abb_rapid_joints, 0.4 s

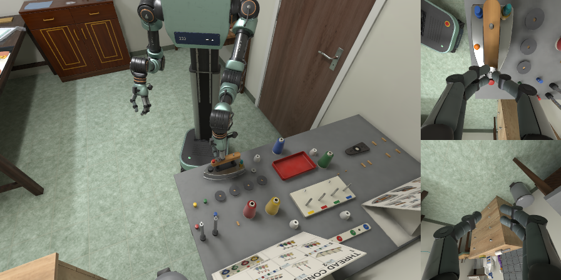R joints -15 8 138 0 -100 -64, 390 -278 189, 39 -11 -91, 36 93 5, 32, tips 0 -25 145, 12 24 147, -12 24 147. L joints 40 -9 63 -7 -103 -150, 609 163 152, -1 0 -100, 90 44 -1, 2, tips 0 10 145, 12 -9 147, -12 -10 147. Torso joints 824. Base. Camera 1189 199 942, -65 -8 -76, -12 99 0
T_ROB_R: MoveAbsJ [-15.2,8.3,138.1,0.3,-99.9,-64.1], vmax, fine, tool0;
T_ROB_R: g_MoveTo 32.2;
T_ROB_R: Set_thumb [0.0,-25.2,145.1];
T_ROB_R: Set_index [11.5,24.0,146.6];
T_ROB_R: Set_middle [-11.5,24.0,146.6];
T_ROB_L: MoveAbsJ [39.5,-8.7,62.8,-6.8,-102.8,-150.1], vmax, fine, tool0;
T_ROB_L: g_MoveTo 2.5;
T_ROB_L: Set_thumb [0.0,10.2,145.3];
T_ROB_L: Set_index [11.5,-9.3,146.8];
T_ROB_L: Set_middle [-11.5,-9.6,146.6];
Set_torso [824.0];
Set_base [0.0,0.0,0.0];

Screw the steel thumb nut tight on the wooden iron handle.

T_ROB_R: MoveAbsJ [-15.1,8.2,138.0,0.3,-99.9,-64.2], vmax, fine, tool0;
T_ROB_R: g_MoveTo 32.3;
T_ROB_R: Set_thumb [0.0,-25.5,145.2];
T_ROB_R: Set_index [11.5,24.4,146.7];
T_ROB_R: Set_middle [-11.5,24.4,146.7];
T_ROB_L: MoveAbsJ [39.5,-8.7,61.7,-6.8,-101.8,-150.0], vmax, fine, tool0;
T_ROB_L: g_MoveTo 3.0;
T_ROB_L: Set_thumb [0.0,10.4,145.4];
T_ROB_L: Set_index [11.5,-9.6,147.0];
T_ROB_L: Set_middle [-11.5,-10.0,147.0];
